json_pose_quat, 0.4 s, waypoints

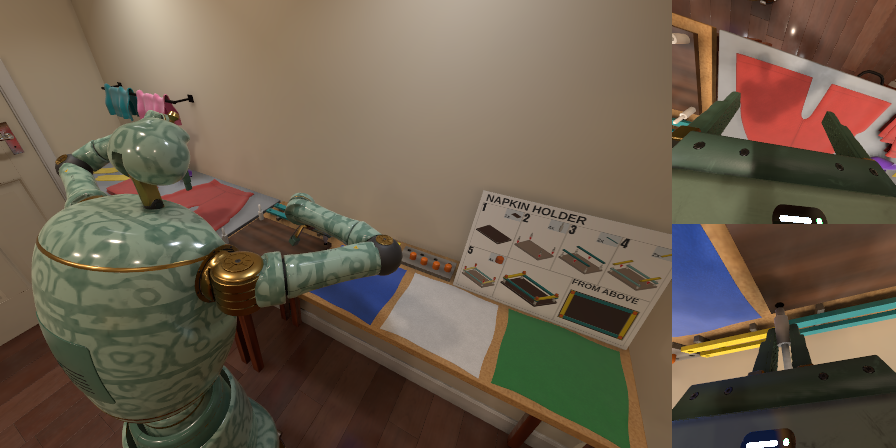R 562 -183 65, 60 -4 -80, 6 100 0, 16. L 432 355 190, 0 0 -100, 0 100 0, 110. Base. Camera -167 -610 687, 73 39 -57, 47 -88 0
{"right": {"position": [0.562, -0.183, 0.065], "rotation": [0.319, 0.031, 0.947, -0.008], "gripper": 0.016}, "left": {"position": [0.432, 0.355, 0.190], "rotation": [0.000, 0.001, -1.000, 0.000], "gripper": 0.110}, "base": [0.000, 0.000, 0.000]}

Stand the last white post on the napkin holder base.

{"right": {"position": [0.561, -0.183, 0.052], "rotation": [0.320, 0.031, 0.947, -0.008], "gripper": 0.000}}
